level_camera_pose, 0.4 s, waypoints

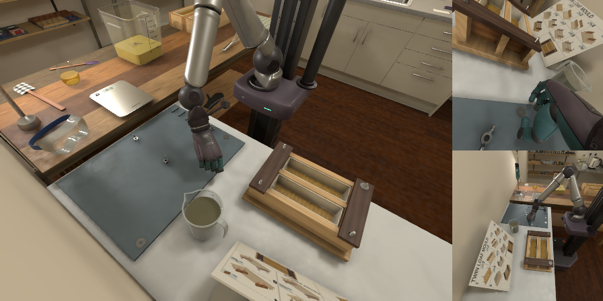R -14 595 444, 0 100 -1, 47 -1 -88, 20, tips 16 22 106, 17 71 107, 6 44 74, -10 40 66, -21 39 59. Base. Camera 625, 4 76 65, 100 -5 0
R497649361500600499547499412020t500500500i500500500m500500500r500500500l500500500 B500500500

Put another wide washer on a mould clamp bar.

R496655360500600500546500411021l500500499
